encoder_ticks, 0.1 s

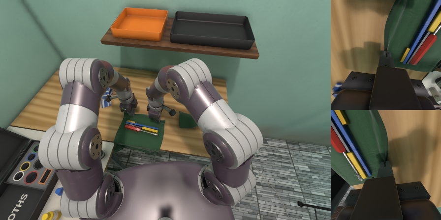R joints -28 24 38 86 0 33 -38, 412 -3 777, 0 0 -100, 91 -42 0, 2. L joints -7 30 28 89 0 34 -98, 466 139 778, -1 0 -100, -97 26 1, 2. Torso joints 596. Base. Head -6 56. Camera 13 -6 1460, 55 -6 -83, -10 -100 0
1731,2319,2476,3023,2048,2418,1620,2,1968,2390,2370,3056,2052,2430,930,2,596,0,0,2048,1984,2687

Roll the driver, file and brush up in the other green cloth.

1742,2332,2469,3007,2040,2422,1604,0,1966,2406,2363,3036,2052,2434,933,0,596,0,0,2048,1985,2686
